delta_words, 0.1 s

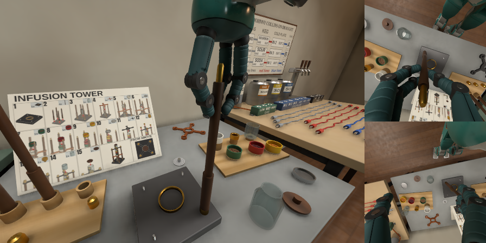R 248 -90 131, 1 100 0, -96 1 -29, 126, tips 0 -75 146, 12 74 147, -12 74 147. L 49 51 183, 0 100 0, -76 0 -65, 6, tips 0 13 146, 12 -16 146, -12 -4 144. Base. Head -17 23. Camera 1075, 0 39 92, 100 0 0

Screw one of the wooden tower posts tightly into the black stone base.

R right 1t500500500i500500500m500500500 L right 3 near 2 ccw 18 tipright 1 open 11t500505499i500497500m500488502 B500500500
